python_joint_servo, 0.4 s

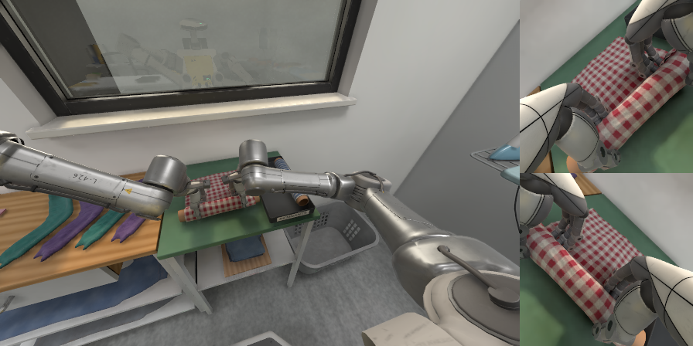R joints 55 40 -55 123 49 -93 66, 568 -63 24, -21 -1 -98, 94 28 -21, 43, tips 14 22 134, 25 82 135, 6 80 135, -11 80 132. L joints 103 50 -117 127 53 -51 107, 559 76 24, -21 -1 -98, -97 13 21, 42, tips 14 -22 135, 25 -81 136, 7 -80 135, -11 -80 131. Torso joints 581. Base. Camera 138 -22 510, 74 -20 -64, -26 -97 0
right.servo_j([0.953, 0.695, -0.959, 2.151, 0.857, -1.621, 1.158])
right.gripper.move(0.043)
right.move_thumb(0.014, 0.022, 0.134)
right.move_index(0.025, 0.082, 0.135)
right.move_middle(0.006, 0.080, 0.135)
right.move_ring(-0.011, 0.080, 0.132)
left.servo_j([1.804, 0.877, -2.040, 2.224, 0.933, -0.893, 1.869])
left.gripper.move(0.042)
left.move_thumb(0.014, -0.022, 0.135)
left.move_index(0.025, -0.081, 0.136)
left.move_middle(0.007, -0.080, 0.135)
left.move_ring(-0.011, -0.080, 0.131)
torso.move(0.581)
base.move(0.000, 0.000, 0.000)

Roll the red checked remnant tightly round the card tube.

right.servo_j([0.950, 0.697, -0.959, 2.151, 0.855, -1.618, 1.156])
right.gripper.move(0.026)
right.move_thumb(0.015, 0.033, 0.132)
right.move_index(0.024, 0.075, 0.135)
right.move_middle(0.006, 0.076, 0.134)
right.move_ring(-0.011, 0.075, 0.132)
left.servo_j([1.799, 0.878, -2.039, 2.225, 0.924, -0.893, 1.874])
left.gripper.move(0.024)
left.move_thumb(0.015, -0.037, 0.131)
left.move_index(0.024, -0.071, 0.134)
left.move_middle(0.006, -0.076, 0.134)
left.move_ring(-0.011, -0.074, 0.131)
